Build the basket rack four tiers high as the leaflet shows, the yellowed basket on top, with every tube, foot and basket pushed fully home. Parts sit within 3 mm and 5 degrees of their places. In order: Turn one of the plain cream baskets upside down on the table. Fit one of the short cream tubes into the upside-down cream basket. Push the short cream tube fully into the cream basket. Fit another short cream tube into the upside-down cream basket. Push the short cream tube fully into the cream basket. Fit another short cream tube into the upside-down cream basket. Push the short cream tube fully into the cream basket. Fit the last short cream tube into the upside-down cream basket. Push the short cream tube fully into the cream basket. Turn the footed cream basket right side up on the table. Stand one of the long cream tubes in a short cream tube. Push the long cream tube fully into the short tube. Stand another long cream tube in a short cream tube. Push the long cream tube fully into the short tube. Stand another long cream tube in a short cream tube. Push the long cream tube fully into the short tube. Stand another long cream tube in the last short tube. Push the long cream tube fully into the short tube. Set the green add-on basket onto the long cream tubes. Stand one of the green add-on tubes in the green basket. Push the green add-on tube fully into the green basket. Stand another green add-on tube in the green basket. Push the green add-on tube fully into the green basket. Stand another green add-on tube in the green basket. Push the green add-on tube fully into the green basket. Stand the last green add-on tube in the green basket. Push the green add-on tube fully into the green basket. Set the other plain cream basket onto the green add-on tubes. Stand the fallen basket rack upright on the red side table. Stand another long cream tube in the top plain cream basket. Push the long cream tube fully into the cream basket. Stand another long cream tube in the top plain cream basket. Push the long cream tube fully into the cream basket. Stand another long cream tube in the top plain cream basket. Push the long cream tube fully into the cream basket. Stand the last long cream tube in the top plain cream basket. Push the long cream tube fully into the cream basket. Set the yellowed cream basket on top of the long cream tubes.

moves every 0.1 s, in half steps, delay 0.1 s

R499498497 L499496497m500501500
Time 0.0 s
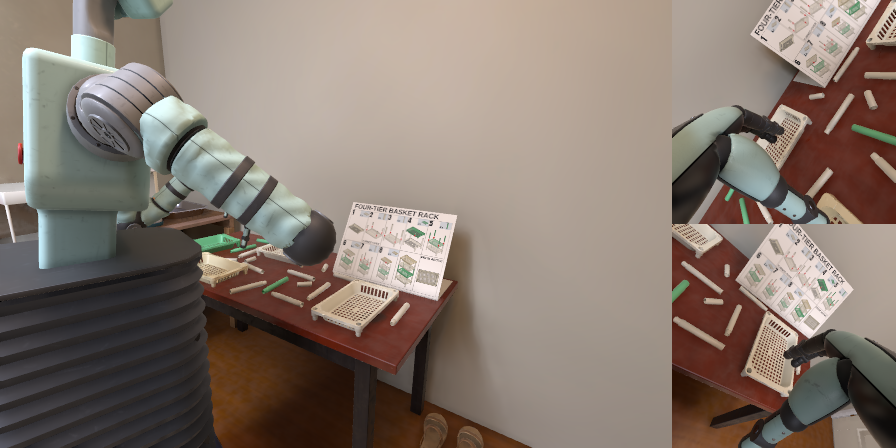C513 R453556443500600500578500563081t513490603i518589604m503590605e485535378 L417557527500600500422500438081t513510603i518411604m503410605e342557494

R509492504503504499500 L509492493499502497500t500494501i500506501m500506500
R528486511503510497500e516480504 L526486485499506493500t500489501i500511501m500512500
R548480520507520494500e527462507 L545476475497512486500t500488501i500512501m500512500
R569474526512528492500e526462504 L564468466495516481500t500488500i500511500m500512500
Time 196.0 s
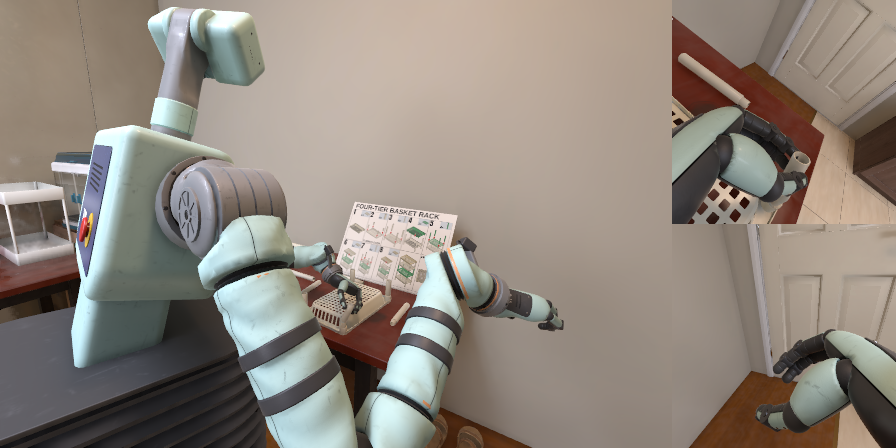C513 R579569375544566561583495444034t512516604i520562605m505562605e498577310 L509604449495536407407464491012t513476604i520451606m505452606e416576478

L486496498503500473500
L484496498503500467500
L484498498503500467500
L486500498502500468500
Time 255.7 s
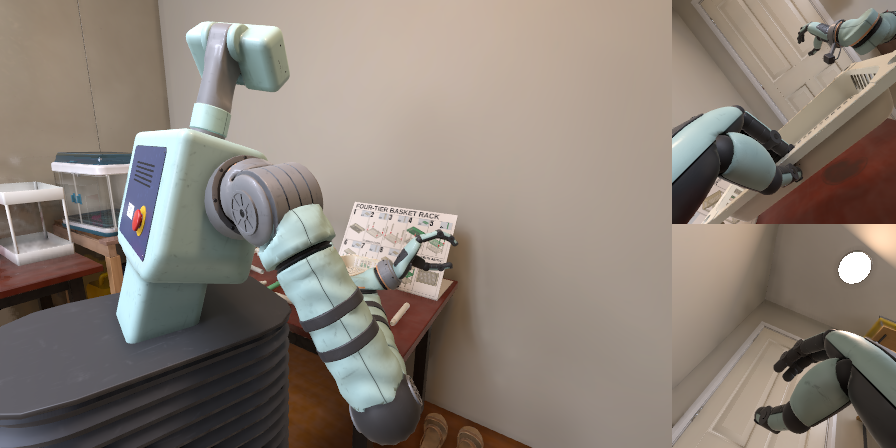C513 R555551408599504489503400492038t512514605i520564605m505565605e512580339 L495591495542580456429559538000t511468604i520460605m505459605e394545523

L503544503516500492500
L502538501509500495500
L500524500505500498500t505472486
L498510499
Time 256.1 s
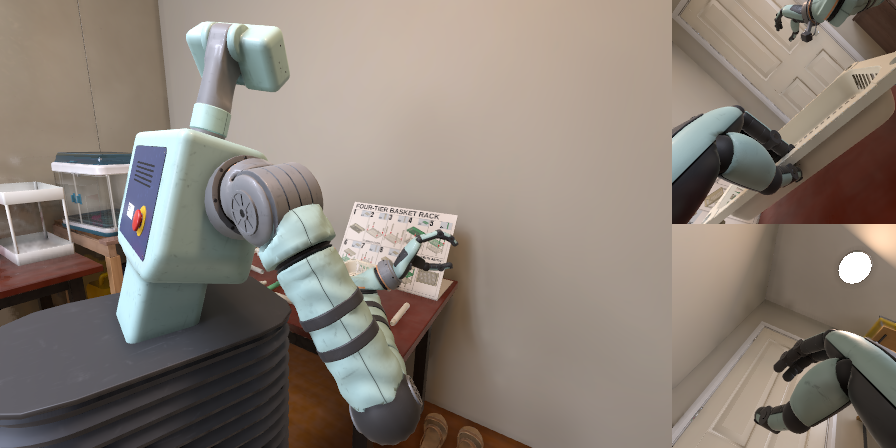C513 R556551408599504489504400492038t512514605i520564605m505565605e512580339 L496601497546582466432557546000t511468604i520460605m505459605e395551520

L498502499
hold
hold
hold
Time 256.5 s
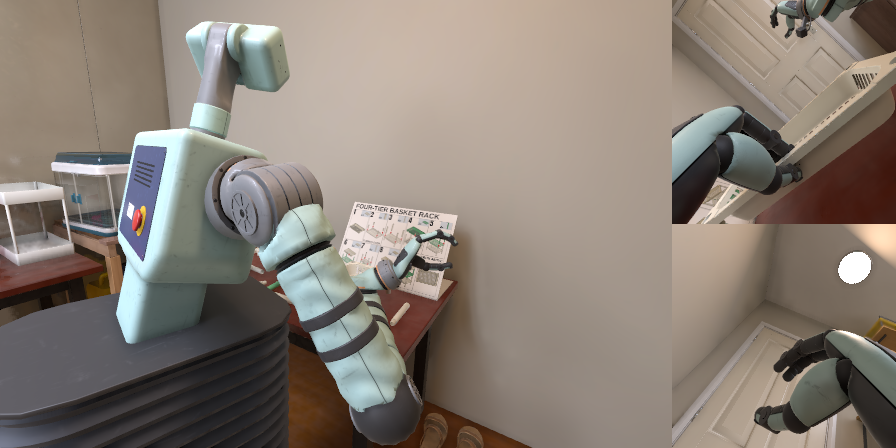C513 R555551408599504489503400492038t512514605i520564605m505565605e512580339 L496603497547582468433557547000t511468604i520460605m505459605e395552520

L501500498497492503500
L501506498492486503500
L499508497493486501500
L499508497495488502500
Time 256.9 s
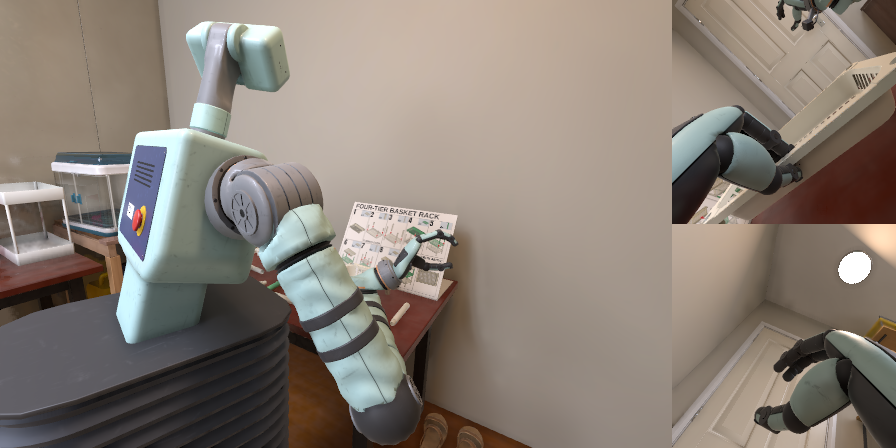C513 R556551408599504489503400492038t512514605i520564605m505565605e512580339 L497605497547582468429557540000t511468604i520460605m505458605e394552519

L499508497
L499506497498498499500
L499502497
L499498497500500500500
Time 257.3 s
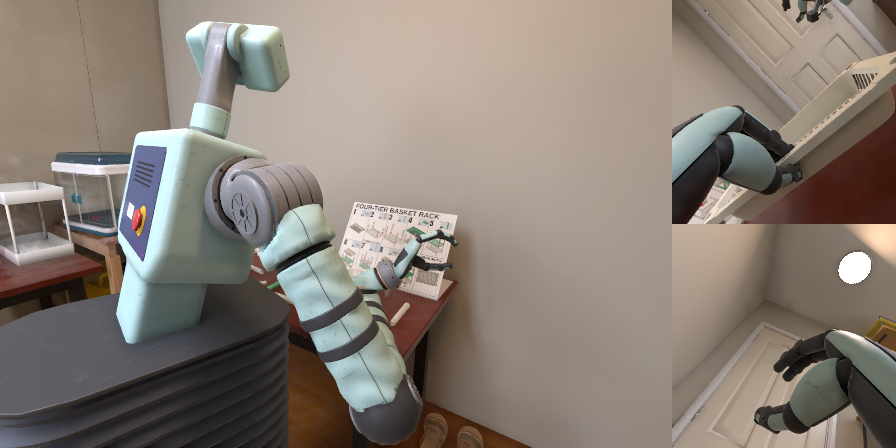C513 R556551408599504489503400492038t512514605i520564605m505565605e512580339 L497607497548582468427558536000t511468604i520460605m505458605e393555518

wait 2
L498498499t504481492i496510495m499510494
Lt501495499i499502499m500502499
Lt500501500i500499500m500499500
Lt500501500m500499500
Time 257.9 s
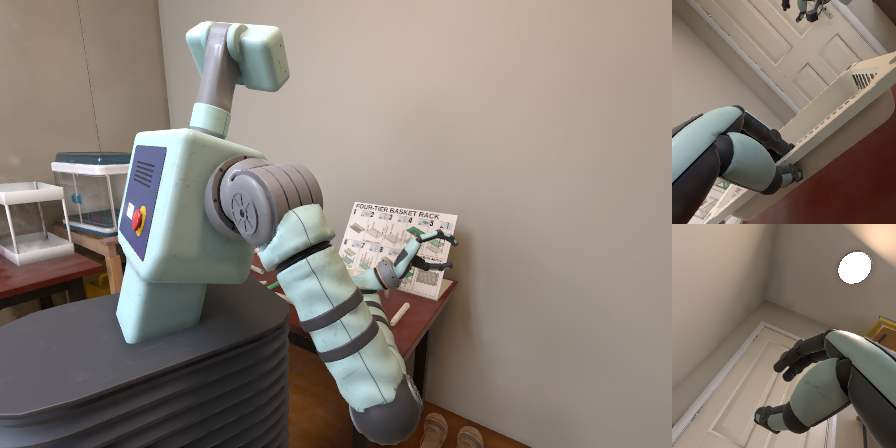C513 R555551408599504489503400492038t512514605i520564605m505565605e512580339 L497607497548582468427557536000t512469604i521459605m505458606e393555518

Lt500502499i500499500m500499499
Lt500502499i500498500m500498499
Lt500507500i500491500m500491499
Lt501512501i499485500m500486500
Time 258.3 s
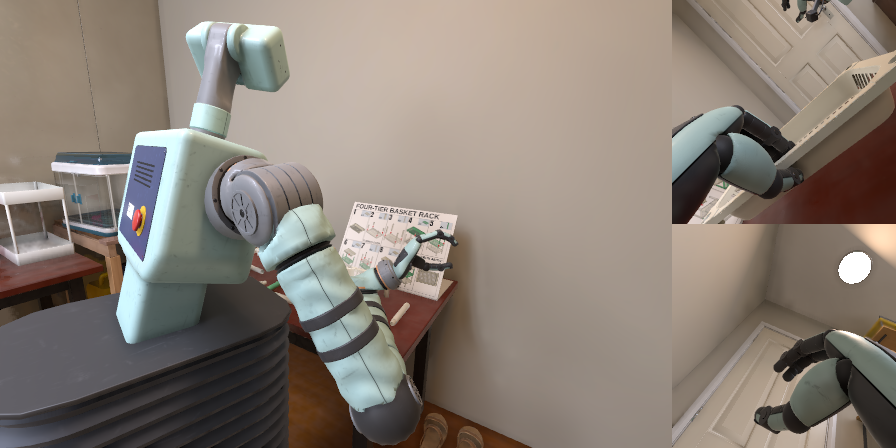C513 R556551408599504489503400492038t512514605i520564605m505565605e512580339 L497607497548582468427557536005t511472604i521455605m505453605e393555518

Lt501515500i501483500m500484500
Lt501512500i500485500m500487500
Lt500506500
Lt500501500
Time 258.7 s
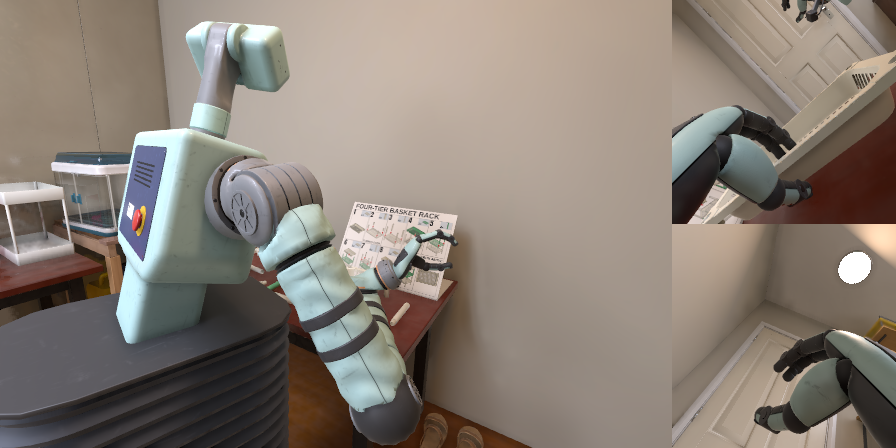C513 R555551408599504489503400492038t512514605i520564605m505565605e512580339 L496607497548582468427557536036t512486604i521438605m505437605e393555518

Li499499500
hold
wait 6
L498490499
L496474500
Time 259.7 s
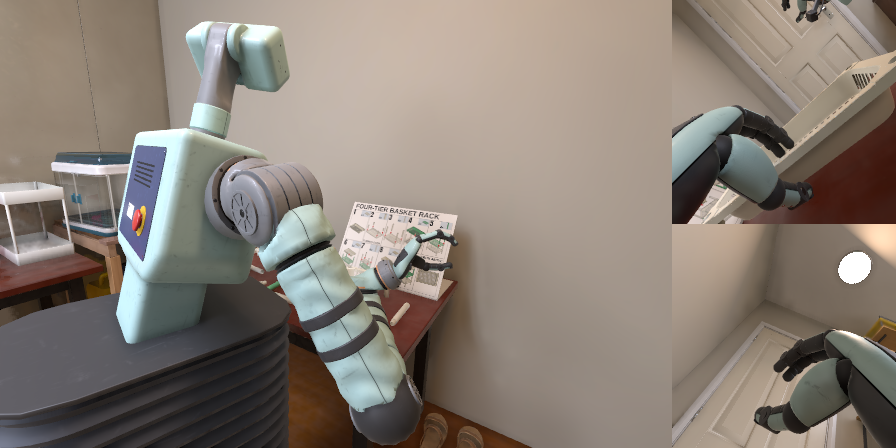C513 R556551408599504489503400492038t512514605i520564605m505565605e512580339 L496607497548582468427557536038t512486604i520436605m505435605e393555518

L492458503497496497500
L482446506495492491500
L475440509493488486500
L468444510490484483500
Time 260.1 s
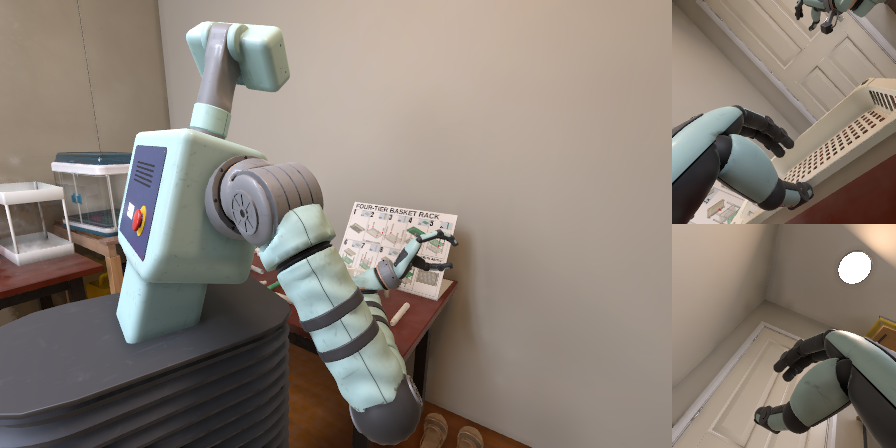C513 R556551408599504489503400492038t512514605i520564605m505565605e512580339 L494598498553579468428561532038t512486604i520436605m505435605e389551519

L463450511487480479500
L462454513486478477500
L462458513487478475500
L460458512487478475500
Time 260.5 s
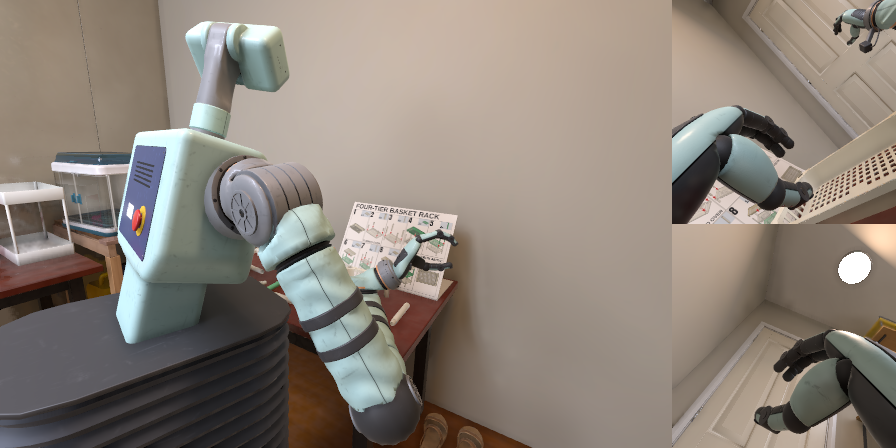C513 R555551408599504489503400492038t512514605i520564605m505565605e512580339 L486585501571565471436576513038t512486604i520436605m505435605e371556510

L460458514487476475500
L462458514486476477500
L462458513486476477500
L460458512488476476500
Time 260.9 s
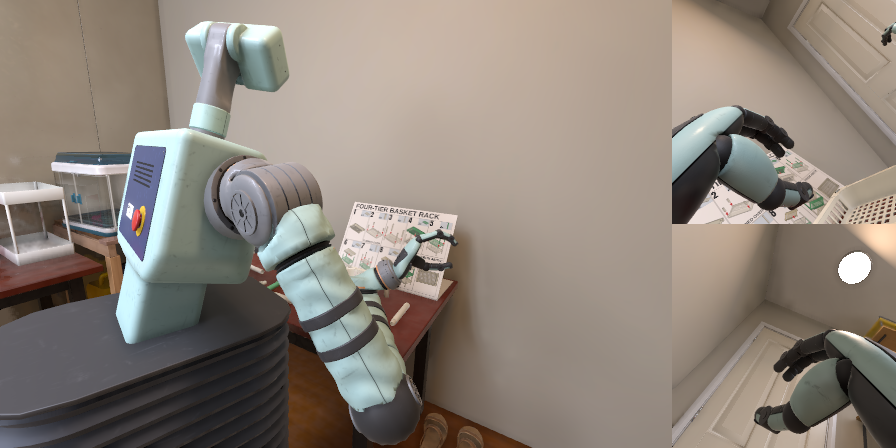C513 R555551408599504489503400492038t512514605i520564605m505565605e512580339 L479577504583551478447585496038t512486604i520436605m505435605e362562500

L462458513488478476500
L465460511486478477500
L468464509487480479500
L475472507492484484500
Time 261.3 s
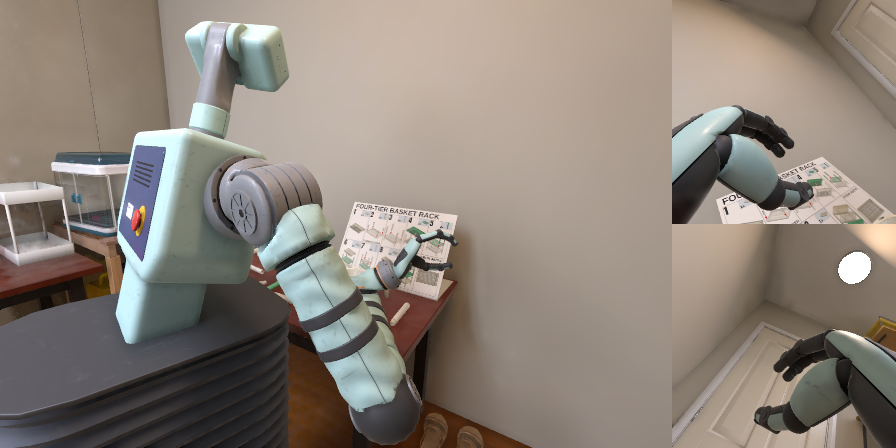C513 R555551408599504489503400492038t512514605i520564605m505565605e512580339 L471568507593535488464591480038t512486604i520436605m505435605e355569485

L485482505496490490500
L493492501
hold
hold
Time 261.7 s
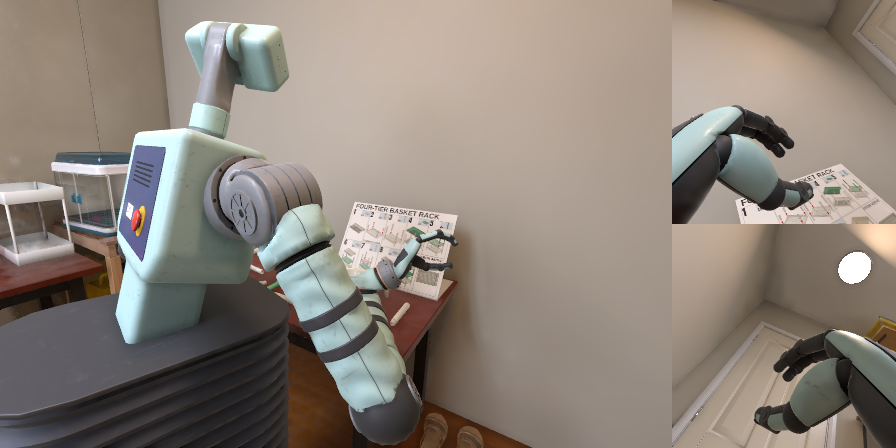C513 R556551408599504489503400492038t512514605i520564605m505565605e512580340 L468565509596529493470592476038t512486604i520436605m505435605e354572478

hold
L499496497 B501505500
B502515500
B503528500
R492494508 B505540500
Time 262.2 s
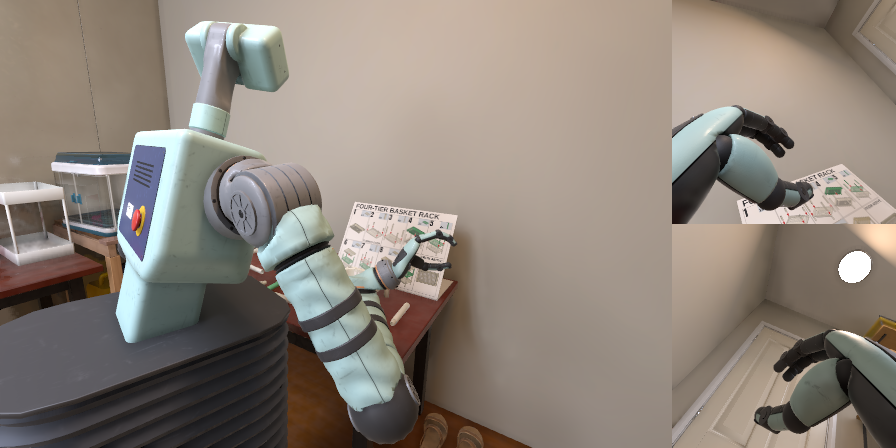C513 R555552409599505489504400492038t512514605i520564605m505565605e511580342 L467564510595529493470592476038t512486604i520436605m505435605e352573480

B506549500
B507556500
B507560500
B507560500
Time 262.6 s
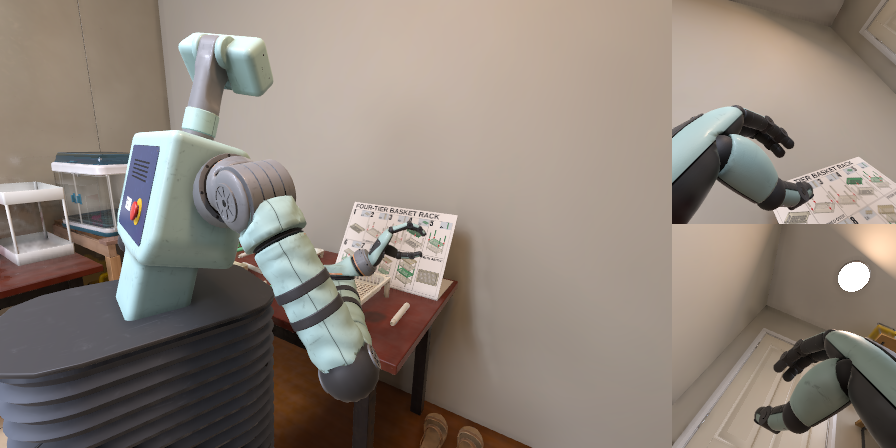C513 R543551428599504489503400492038t512514605i520564605m505565605e500580360 L456565529596529493471592476038t512486604i520436605m505435605e341573498

B507556500
B506550501
B505542501
B504530500
